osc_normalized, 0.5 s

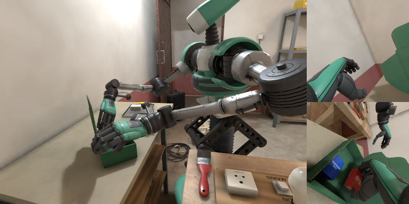R 601 61 105, 47 15 -87, -32 95 -1, 55, tips 14 11 124, 21 82 125, 4 81 126, -12 75 122, -28 90 109. L 542 347 167, 70 7 -71, -62 -44 -65, 62, tips 15 -8 124, 21 -85 125, 3 -85 125, -12 -86 121, -28 -88 109. Base. Camera 425 812 456, -9 -95 -31, -99 11 -6

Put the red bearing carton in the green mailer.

[-0.012, -0.010, -0.244, 0.001, 0.000, 0.015, 0.16, 0.000, 0.000, 0.000, 0.000, 0.000, 0.000, 0.000, 0.000, 0.000, 0.000, 0.000, 0.000, 0.000, 0.000, 0.000, 0.000, 0.000, 0.000, 0.000, 0.000, 0.000, -0.30, 0.000, 0.000, 0.000, 0.000, 0.000, 0.000, 0.000, 0.000, 0.000, 0.000, 0.000, 0.000, 0.000, 0.000, 0.000, 0.000, 0.000, 0.000]
